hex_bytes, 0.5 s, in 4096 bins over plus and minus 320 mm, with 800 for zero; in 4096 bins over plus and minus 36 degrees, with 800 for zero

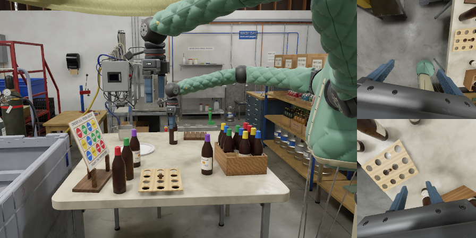R -38 381 1654, 0 100 0, 23 0 97, 48. L -76 121 961, 0 100 0, 25 0 97, 110. Base. Camera 667, 0 20 98, 100 1 0

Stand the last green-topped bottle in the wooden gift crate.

8017FF8018008008009088027FE8018008008000008F5B19743
